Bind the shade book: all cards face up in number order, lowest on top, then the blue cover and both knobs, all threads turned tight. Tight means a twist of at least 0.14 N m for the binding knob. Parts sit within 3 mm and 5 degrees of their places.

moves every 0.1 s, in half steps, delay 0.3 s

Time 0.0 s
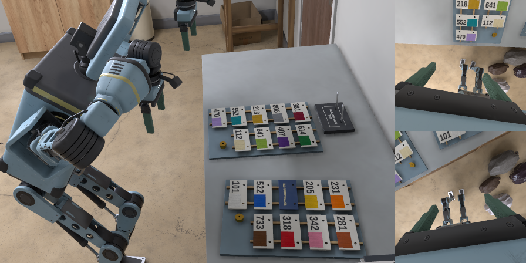C537 R453701536500600500480500402110e415670474 L478690638500600501479501402110e437654700

hold
R499494501e516516499 L500494500e492486497
R499480501e541534502 L497478500e476462493
R499464501e549532508 L497460500e469442488
R499452499e531502509 L499450499500500497500e469434485
R499446499e508470509 L500448500e475438486
R500452500e497460506 L499452501e480444488
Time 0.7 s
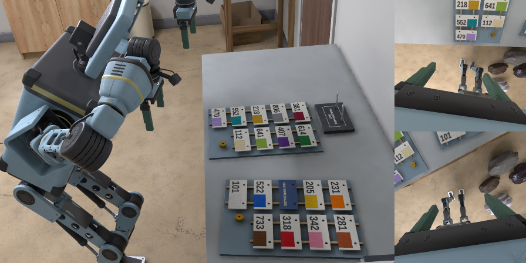C537 R453697536500600500480500402110e421675475 L478685638500600501479500402110e433647698

R501462501e494462503 L501462501e487448490
R503476500e494466500 L503476500500500503500e493452493
Re497482497 L504492499e497470494
R501502499
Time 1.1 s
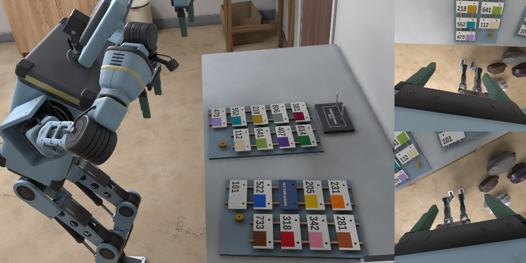C537 R452686536500600500480500402110e422668476 L478675638501600501479501402110e429635695

hold
hold
hold
B500500499
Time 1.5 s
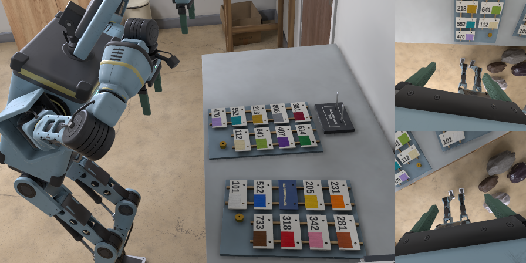C537 R453686536500600500480500402110e422666476 L479674638499600500480500402110e428631695

B504499493
B511497481
B519495467
B526493455
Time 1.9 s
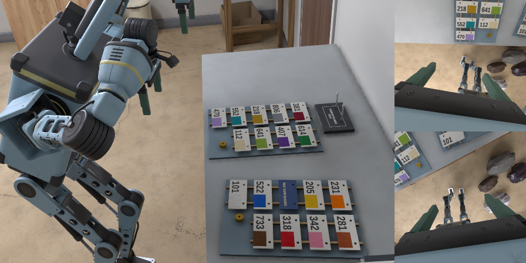C537 R452685534500600499478500402110e421666475 L479674636500600500478500402110e429631694

B532492444
B536490436
B539489429
B541488427
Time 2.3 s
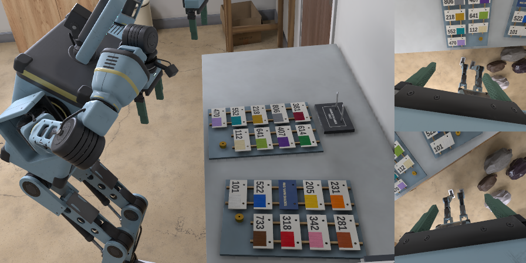C537 R454685519500600499467500406110e415666464 L493674617500600500467500406110e451631680

B542487426
B541487426
B538489431
B534491438
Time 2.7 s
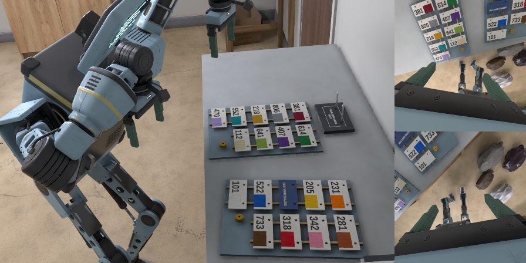C537 R450685492500600499447500415110e400666447 L510674579500600501447500415110e483631650

B529492448
B523494459
B516496471
B509498484
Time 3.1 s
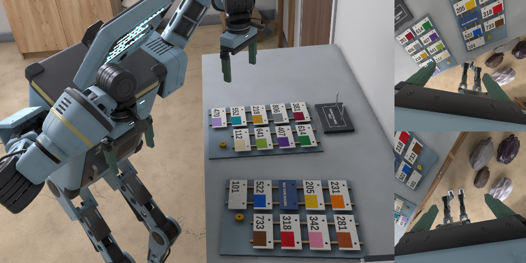C537 R443685470500600500432500427110e385666435 L518674544500600501432501427110e504631618

hold
hold
hold
hold
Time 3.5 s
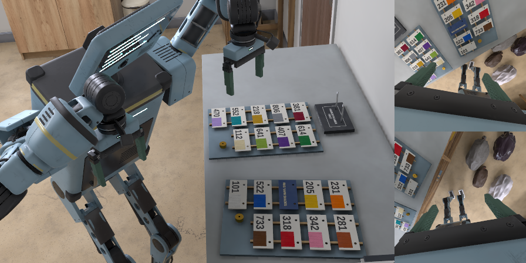C537 R440685463500600500428500431110e380666432 L519674533500600501428501431110e509631608

hold
hold
hold
hold
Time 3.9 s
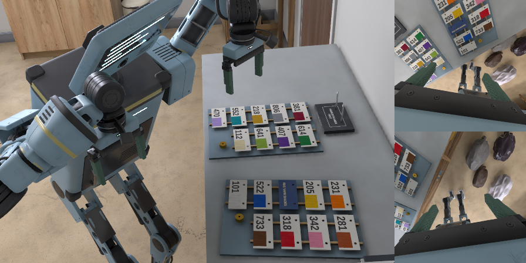C537 R439685464500600500428500431110e380666432 L518674533500600501428500431110e509631609

hold
L503500503
L511498509500500497500
L518496516499500496500e494498514
L524494524500500494500e488496520
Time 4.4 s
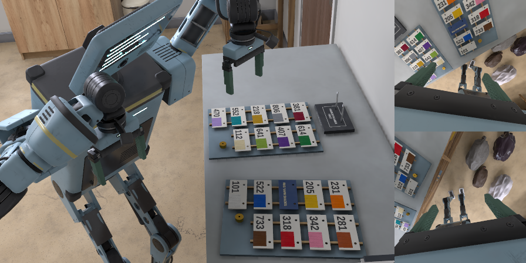C537 R439685464500600500428500431110e380666432 L519674533500600501428500431110e509631609

L529492530499498493500e488496525
L535492536500498492500e488498531
L542490546500500492500e485500534
L546490553500500492500e483502539
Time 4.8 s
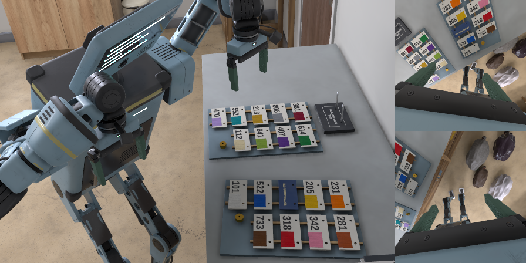C537 R439685464500600500428500431110e380666432 L525673539505600500428503430110e508630613

L549490561500498489500e481502546
L552490570500498489500e480504551
L551492578502500490500e480508554
L551496587502500490500e478512555
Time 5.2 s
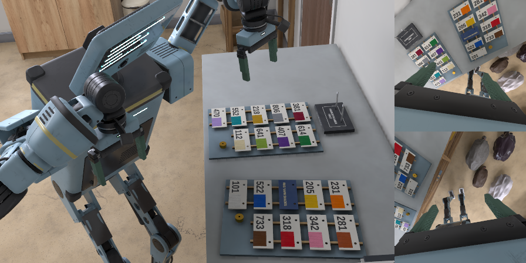C537 R439685464500600500428500431110e380666432 L535671551512599500429508430110e504631622

L550500591502500490500e475516558
L547504597503502492500e477520559
L543510601503502494500e478526558
L541518605503504497500e477530559
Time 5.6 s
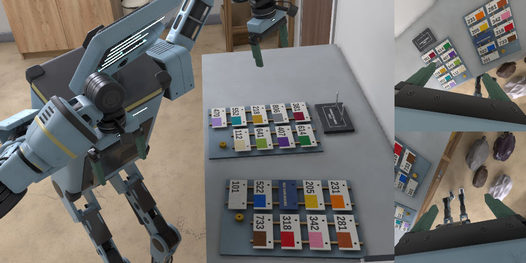C537 R440685464500600500428500431110e380666432 L546670570518598500430513430110e500634634

L537528607504506499500e478534558
L531534604504506499500e481538558
L526542598504508501500e482544554
L522550594503510503500e485548551
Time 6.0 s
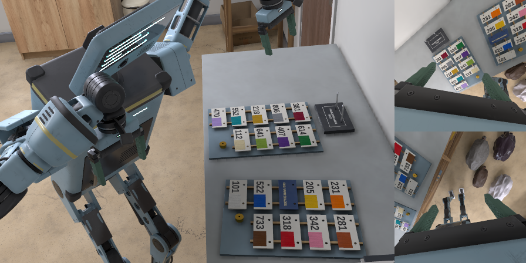C537 R439685464500600500428500431110e380666432 L554675593520598501427516433110e495640647

L519558588504512504500e488550548
L513562579504514504500
L510570571504518507500
L508572559503520509500e497556534
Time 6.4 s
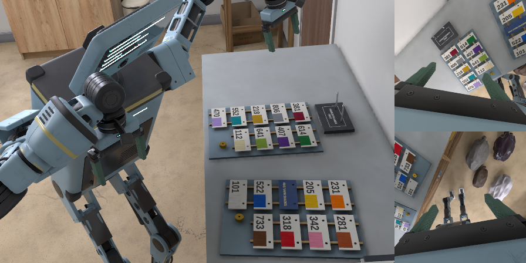C537 R439685464500600500428500431110e380666432 L558684610519598501422515439110e492651658

L506572550503520509500e501560530
L504574541503522509500e503560525
L502572531501522507500e503554520
L501570521501524507500e504548516
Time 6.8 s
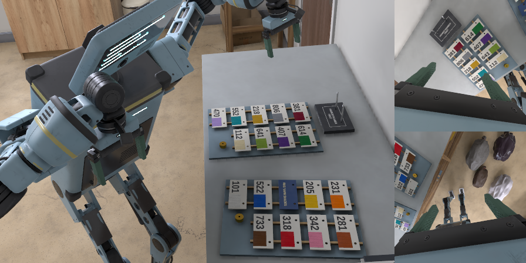C537 R439685464500600500428500431110e380666432 L560700624513599500414511451110e491663666

L500568514504524507500e508548511
L500564508503524506500e510548510
L499558504501524507500e511542506
L500552500501524507500e511536503
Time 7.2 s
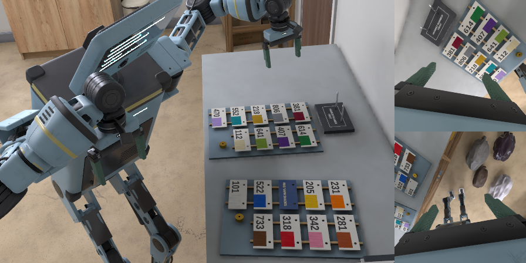C537 R439685464500600500428500431110e380666432 L560717629507600500405506470110e492674670

L500548497501522504500e510532502
L500542494501520504500e507528501
L500536494501518504500e508526500
L500530494501516501500e506522500
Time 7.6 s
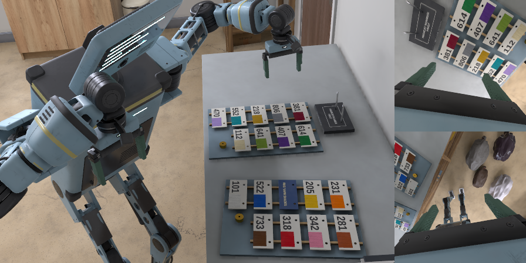C537 R440685464500600500428500431110e380666432 L560728629503600499401502487110e494683671

L500524494501514501500e507518499
L499518493501510501500e509516497
L500512494501508501500
L500508497
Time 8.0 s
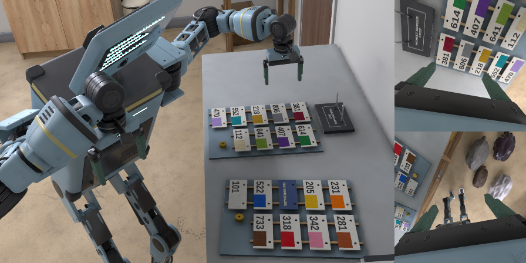C537 R439685464500600500428500431110e380666432 L560734628501600500400501498110e496688670

L500504500500502500500
hold
hold
L500504500500500500460
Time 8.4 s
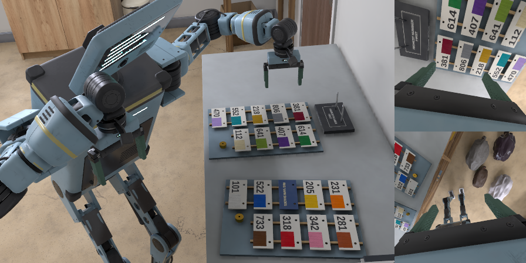C537 R440685464500600500428500431110e380666432 L560736627500600500400500502110e497689670

L500522500500500500460
L500544500499500501460
L500560500499500501471
L499566501e499508501
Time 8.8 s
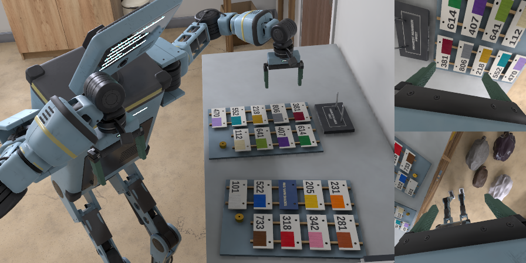C537 R439685464500600500428500431110e380666432 L560738627500600500400500502095e496689670

L499554501
L500536500
L500522500
L500514500
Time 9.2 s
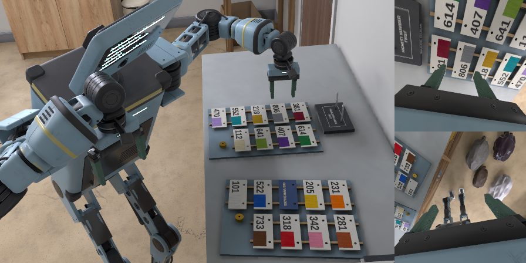C537 R440685464500600500428500431110e380666432 L560752627499600500400499502066e496690670

L500508500
hold
hold
hold
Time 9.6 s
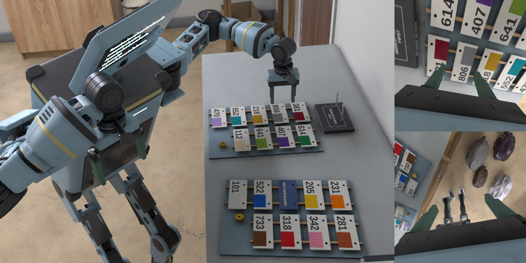C537 R439685464500600500428500431110e380666432 L560754627499600500400499502066e497690670

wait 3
L496518501
L491538506
L489546508501498499500
L489546506
L491542503
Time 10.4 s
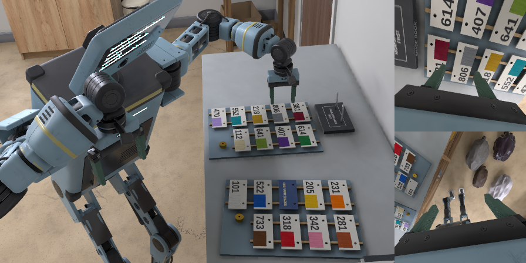C537 R439685464500600500428500431110e380666432 L559757627499600500400499502066e497689670

L496536501
L500526500e504508499
L500516500
L500508500
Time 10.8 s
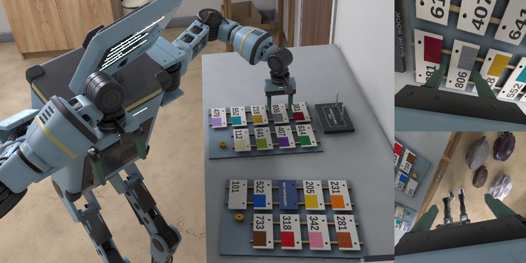C537 R439685464500600500428500431110e380666432 L557767628500600500400500501066e497689670

hold
hold
hold
L500500500500500500482
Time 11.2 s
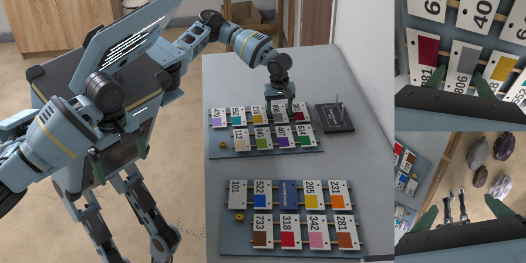C537 R440685464500600500428500431110e380666432 L557770628500600500400500501066e497690670

hold
hold
hold
L500482500
L500452500
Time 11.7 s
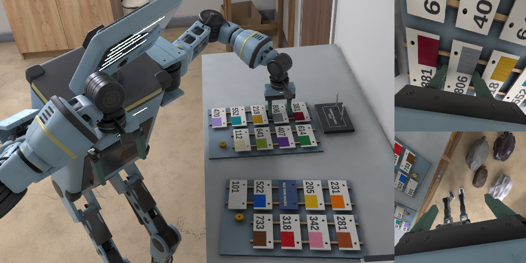C537 R439685464500600500428500431110e380666432 L557770628500600500400500501055e497690670

L509426497
L520410495e501500499
L544416488e526506486
L571436481e554510470
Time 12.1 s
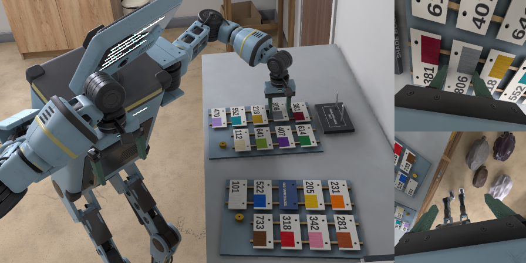C537 R440685464500600500428500431110e380666432 L557763628500600500400500501055e496689671

L592462477e577514453
L602484473
L605498473
L602504476
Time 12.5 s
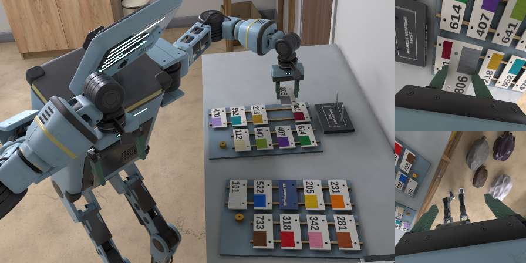C537 R439685464500600500428500431110e380666432 L572746625500600500400500501055e506691665

L591504478
L572504482
L552502488
L533502493
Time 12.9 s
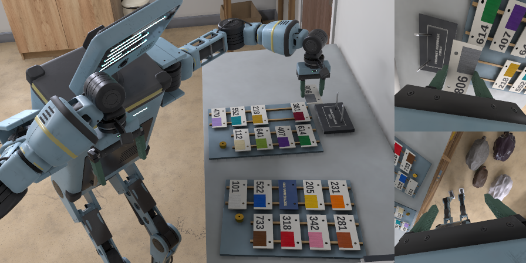C537 R440685464500600500428500431110e380666432 L593746619499600500400499501055e522695650

L514500497
L506500500
hold
hold
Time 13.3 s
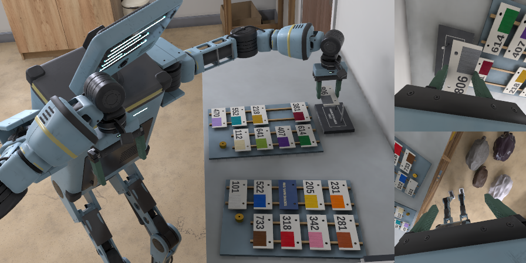C537 R440685464500600500428500431110e380666432 L601746618500600500400500501055e528697643

hold
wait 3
L516504499
L531508500
L530512499500498500500
